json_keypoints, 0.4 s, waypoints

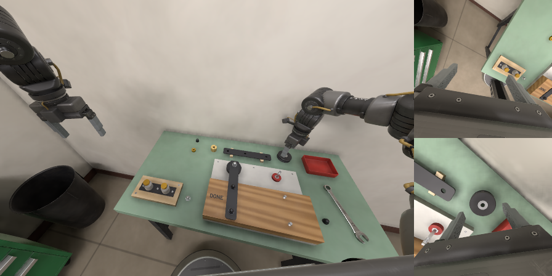R 563 -459 914, 0 0 -100, 57 -82 0, 84. L 504 383 1145, 0 0 -100, 0 -100 0, 110. Base. Camera 131 -6 1456, 71 -5 -70, -7 -100 0
{"right": {"points": [563.1, -459.0, 1034.2, 533.6, -416.1, 914.1, 592.6, -502.0, 914.2]}, "left": {"points": [503.9, 382.7, 1265.0, 504.1, 317.7, 1145.1, 504.0, 447.7, 1145.0]}, "base": [0.0, 0.0, 0.000]}

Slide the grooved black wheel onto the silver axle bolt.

{"right": {"points": [563.9, -457.6, 987.8, 534.7, -414.5, 867.8, 592.9, -501.0, 867.9]}, "left": {"points": [504.3, 382.6, 1265.0, 504.4, 317.5, 1145.0, 504.4, 447.5, 1145.0]}, "base": [-0.1, 0.0, 0.000]}
